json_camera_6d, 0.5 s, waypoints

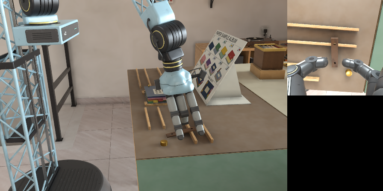R 125 78 918, 19 92 35, 10 34 -93, 32, tips 0 -29 158, 30 124 157, 0 27 160, -30 125 157. Camera 448, -3 -94 -34
{"arm": {"position": [0.125, 0.078, 0.918], "rotation": [0.977, -0.211, 0.028, 0.101, 0.342, -0.934], "gripper": 0.032, "thumb": [0.000, -0.029, 0.158], "index": [0.030, 0.124, 0.157], "middle": [0.000, 0.027, 0.160], "ring": [-0.030, 0.125, 0.157]}}

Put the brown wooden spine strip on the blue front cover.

{"arm": {"position": [0.129, 0.123, 0.935], "rotation": [0.968, -0.239, 0.072, 0.150, 0.328, -0.932], "gripper": 0.032, "thumb": [0.000, -0.029, 0.158], "index": [0.030, 0.124, 0.157], "middle": [0.000, 0.027, 0.160], "ring": [-0.030, 0.125, 0.157]}}
